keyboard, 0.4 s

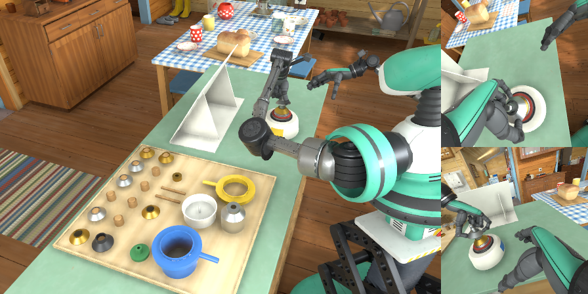R 412 719 1254, -57 65 -50, -68 -4 73, 96, tips 15 -12 123, 21 106 124, 4 106 125, -13 107 122, -28 104 102. L 247 727 1173, 21 93 -29, 17 -33 -93, 33, tips 15 -13 110, 16 -77 107, 6 -46 63, -10 -43 56, -22 -42 51. Base. Camera 858, 0 63 78, 100 0 0

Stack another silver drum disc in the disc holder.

L> f4 w2 i9 e1 j1 x15
